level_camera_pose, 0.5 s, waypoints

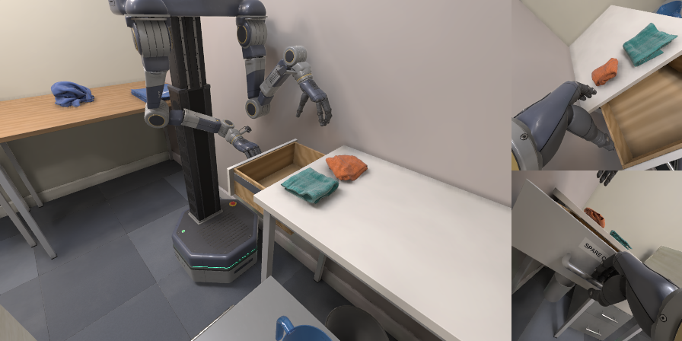R 15 558 919, 36 84 -40, 57 -54 -62, 18, tips 15 30 125, 21 64 126, 4 62 125, -13 64 121, -27 66 110. L 212 331 893, 0 100 0, -67 0 74, 96, tips 15 12 123, 21 -105 124, 4 -106 125, -13 -107 122, -28 -104 102. Base. Camera 1313, 1 54 84, 100 -1 0
R504640480536584460557446438018t500500500i500500500m500500500r500500500l500500500 L553583473500600500433500574096t500500500i500500500m500500500r500500500l500500500 B500500500

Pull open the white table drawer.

R503638481536584460557446438025t500497500i500503499m499507500r500503500l500503500 Lm500500499 B501500500
